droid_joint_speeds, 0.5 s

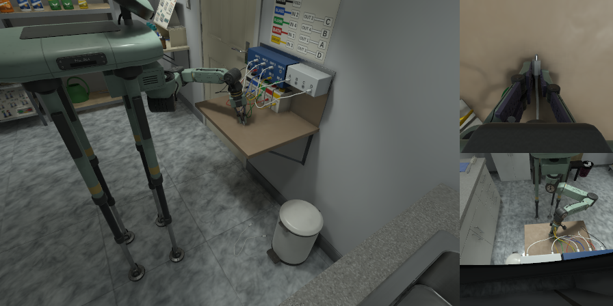R joints -65 84 80 131 -85 -87 53, 636 -38 821, 20 -18 -96, -86 44 -26, 13. Torso joints 602. Base. Camera -9 -960 1495, 41 66 -63, 86 -51 2

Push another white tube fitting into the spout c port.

[0.10, 0.11, -0.16, 0.13, -0.16, -0.07, -0.25, 1.00, 0.009, 0.000, 0.000, 0.000]
